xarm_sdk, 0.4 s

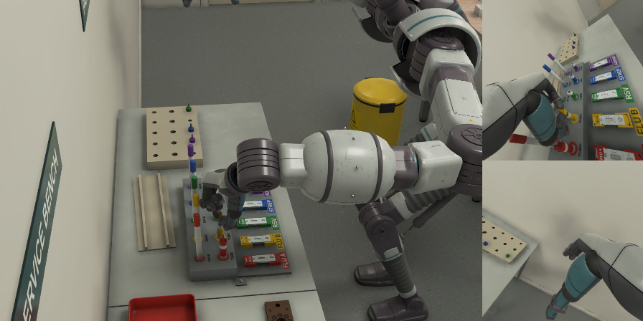R 659 -160 283, 0 0 -100, 100 0 0, 119, tips 21 -14 152, 30 130 154, 6 130 155. L 705 614 82, 14 2 -99, -48 88 -5, 2, tips 24 -41 133, 27 -71 135, 9 -56 78. Camera 792 1739 1014, -10 -82 -57, -99 11 1
right.set_servo_cartesian([658.7, -160.1, 282.8, -180.0, 0.0, 89.9])
right.set_gripper_position(850)
right.move_thumb(21.3, -13.6, 151.9)
right.move_index(29.9, 129.6, 153.6)
right.move_middle(5.8, 130.3, 154.5)
left.set_servo_cartesian([705.1, 614.5, 81.8, -177.0, 7.8, -150.9])
left.set_gripper_position(13)
left.move_thumb(23.6, -41.1, 132.9)
left.move_index(27.1, -70.8, 135.2)
left.move_middle(8.7, -55.7, 78.3)

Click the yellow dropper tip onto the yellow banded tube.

right.move_thumb(21.2, -13.5, 151.9)
right.move_index(30.0, 129.5, 153.6)
right.move_middle(5.7, 130.2, 154.5)
left.set_servo_cartesian([709.4, 612.9, 76.4, -177.0, 7.8, -150.9])
left.set_gripper_position(0)
left.move_thumb(25.1, -48.4, 130.1)
left.move_index(28.1, -63.0, 131.7)
left.move_middle(8.8, -55.7, 78.2)
